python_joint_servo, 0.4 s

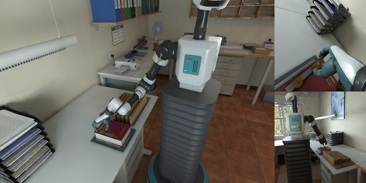R joints -9 28 99 -8 -68 63, 384 -463 120, 3 -4 -100, 62 -78 5, 48, tips 18 17 124, 23 80 125, 7 80 125, -10 40 66, -21 39 59. Torso joints 439. Base. Camera 882 179 864, -71 -48 -51, -54 84 -4
arm.servo_j([-0.155, 0.488, 1.723, -0.134, -1.181, 1.098])
arm.gripper.move(0.048)
arm.move_thumb(0.018, 0.017, 0.124)
arm.move_index(0.023, 0.080, 0.125)
arm.move_middle(0.007, 0.080, 0.125)
arm.move_ring(-0.010, 0.040, 0.066)
arm.move_little(-0.021, 0.039, 0.059)
torso.move(0.439)
base.move(0.000, 0.000, 0.000)

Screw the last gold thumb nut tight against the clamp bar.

arm.servo_j([-0.145, 0.666, 1.947, 0.197, -1.270, 0.840])
arm.gripper.move(0.051)
arm.move_thumb(0.015, 0.013, 0.124)
